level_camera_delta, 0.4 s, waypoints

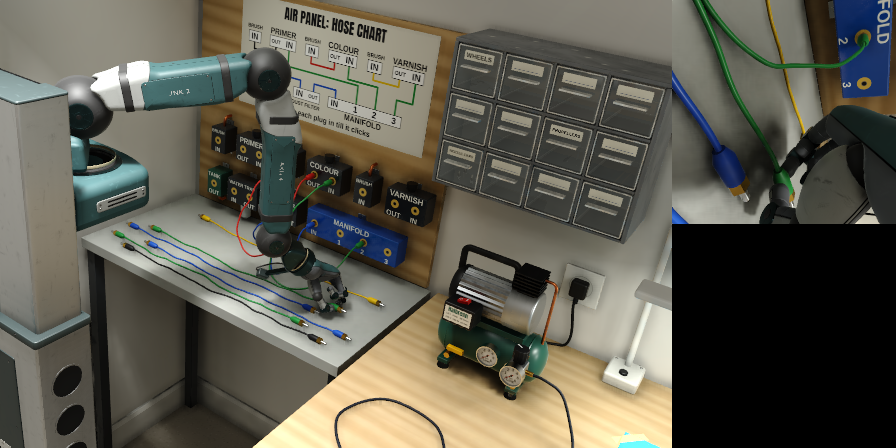R 93 885 1388, 46 81 -36, 61 1 79, 2, tips 18 34 106, 18 58 108, 7 43 67. Camera 897, 4 43 90, 100 -10 0

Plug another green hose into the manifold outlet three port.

R513455518476474501498t500503499i501496498m500501497
